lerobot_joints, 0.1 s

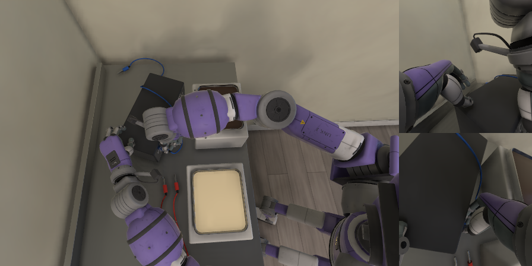R joints 137 8 -116 46 111 -93 133, 647 -82 49, 4 44 -89, -17 -88 -44, 5, tips 11 35 124, 24 55 126, 6 56 125, -10 41 61. L joints 109 14 -61 51 96 -26 -9, 770 -52 132, 30 -65 -70, -75 29 -60, 29, tips 14 -20 126, 24 -64 126, 6 -64 125, -10 -40 66. Torso joints 338. Base. Camera 480 96 749, 11 -36 -93, -93 -35 3
{"right_j1.pos": 137.1, "right_j2.pos": 7.8, "right_j3.pos": -116.2, "right_j4.pos": 45.6, "right_j5.pos": 111.1, "right_j6.pos": -92.7, "right_j7.pos": 132.8, "right_grip.pos": 6, "right_thumb_x.pos": 10.7, "right_thumb_y.pos": 35.2, "right_thumb_z.pos": 124.4, "right_index_x.pos": 24.5, "right_index_y.pos": 55.0, "right_index_z.pos": 125.9, "right_middle_x.pos": 6.1, "right_middle_y.pos": 56.0, "right_middle_z.pos": 125.4, "right_ring_x.pos": -10.0, "right_ring_y.pos": 41.3, "right_ring_z.pos": 61.3, "left_j1.pos": 108.7, "left_j2.pos": 13.8, "left_j3.pos": -61.1, "left_j4.pos": 51.0, "left_j5.pos": 96.1, "left_j6.pos": -25.8, "left_j7.pos": -9.0, "left_grip.pos": 30, "left_thumb_x.pos": 13.9, "left_thumb_y.pos": -19.8, "left_thumb_z.pos": 125.6, "left_index_x.pos": 23.9, "left_index_y.pos": -63.8, "left_index_z.pos": 125.7, "left_middle_x.pos": 6.0, "left_middle_y.pos": -63.8, "left_middle_z.pos": 125.3, "left_ring_x.pos": -10.0, "left_ring_y.pos": -40.1, "left_ring_z.pos": 65.9, "t1.pos": 338.1, "forward.pos": 0.0, "left.pos": 0.0, "turn_left.pos": 0.0}

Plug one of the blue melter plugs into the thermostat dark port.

{"right_j1.pos": 136.9, "right_j2.pos": 7.6, "right_j3.pos": -116.2, "right_j4.pos": 45.3, "right_j5.pos": 111.0, "right_j6.pos": -92.6, "right_j7.pos": 132.7, "right_grip.pos": 0, "right_thumb_x.pos": 12.7, "right_thumb_y.pos": 39.2, "right_thumb_z.pos": 123.4, "right_index_x.pos": 23.5, "right_index_y.pos": 52.1, "right_index_z.pos": 124.9, "right_middle_x.pos": 6.1, "right_middle_y.pos": 54.0, "right_middle_z.pos": 124.4, "right_ring_x.pos": -10.0, "right_ring_y.pos": 41.3, "right_ring_z.pos": 61.4, "left_j1.pos": 108.6, "left_j2.pos": 13.4, "left_j3.pos": -60.8, "left_j4.pos": 50.3, "left_j5.pos": 96.5, "left_j6.pos": -26.0, "left_j7.pos": -9.9, "left_grip.pos": 26, "left_thumb_x.pos": 15.0, "left_thumb_y.pos": -27.0, "left_thumb_z.pos": 124.5, "left_index_x.pos": 23.9, "left_index_y.pos": -65.8, "left_index_z.pos": 125.7, "left_middle_x.pos": 6.0, "left_middle_y.pos": -66.8, "left_middle_z.pos": 125.3, "left_ring_x.pos": -10.0, "left_ring_y.pos": -40.1, "left_ring_z.pos": 66.0, "t1.pos": 338.0, "forward.pos": 0.2, "left.pos": 0.0, "turn_left.pos": 0.0}
